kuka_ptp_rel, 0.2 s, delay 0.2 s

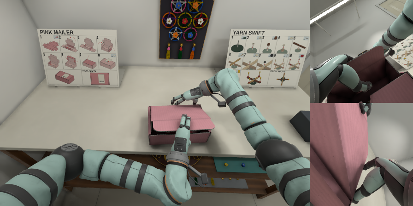R joints 60 26 -14 57 108 -98 -54, 629 -131 837, 22 20 -96, -10 98 18, 81, tips 12 -10 103, 14 79 107, 3 90 105. L joints 66 14 -87 103 -9 -113 144, 470 -112 898, 83 -32 -46, -50 -5 -86, 41, tips 13 -13 104, 18 -67 106, 6 -68 105. Torso joints 196. Base. Head 0 35. Camera 174 0 1318, 70 0 -72, 0 -100 0

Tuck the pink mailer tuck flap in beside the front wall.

R: SET_thumb({thumb_x 1.7, thumb_y 1.0, thumb_z 0.0})
R: SET_index({index_x 1.0, index_y 1.7, index_z 0.1})
L: GRIP(34.0)
